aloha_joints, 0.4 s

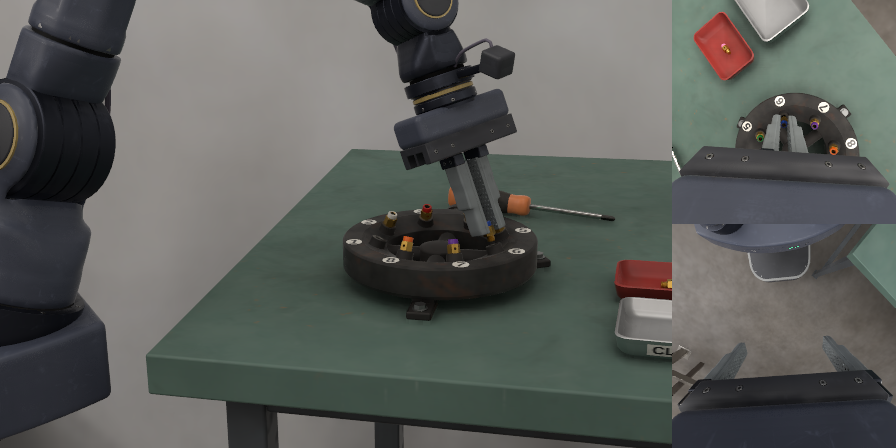R joints -31 26 21 75 -21 97 52, 377 11 295, 0 0 -100, 0 100 0, 110. L joints 27 5 -48 107 24 37 93, 234 595 70, 33 17 -93, 12 -98 -13, 10. Torso joints 466. Camera 1119 -15 408, -85 43 -30, 45 89 -2
[0.468, 0.087, -0.832, 1.876, 0.420, 0.650, 1.632, 0.09, -0.544, 0.450, 0.372, 1.303, -0.375, 1.696, 0.909, 1.00, 0.466]

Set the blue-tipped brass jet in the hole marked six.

[0.486, 0.113, -0.825, 1.870, 0.461, 0.650, 1.590, 0.07, -0.544, 0.451, 0.372, 1.302, -0.375, 1.696, 0.909, 1.00, 0.466]
